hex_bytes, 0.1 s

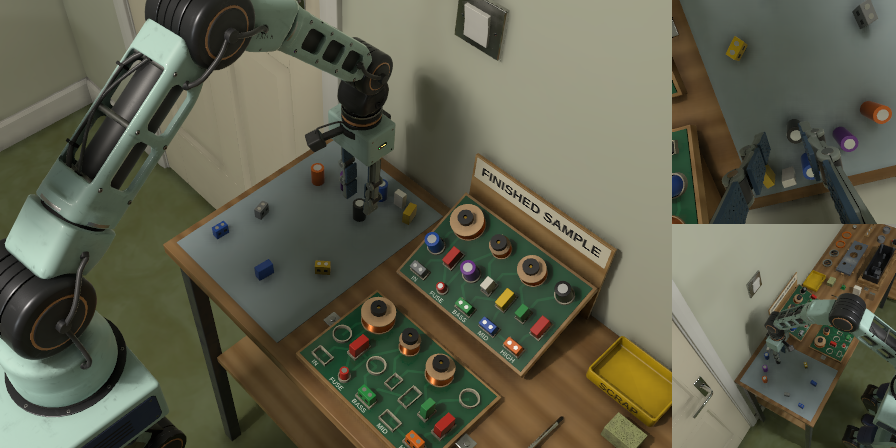R 28 1049 927, 0 100 0, -67 0 74, 39. Base. Camera 1131, -1 77 63, 100 1 0

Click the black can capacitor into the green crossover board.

7D582883E800800800B7C800800800
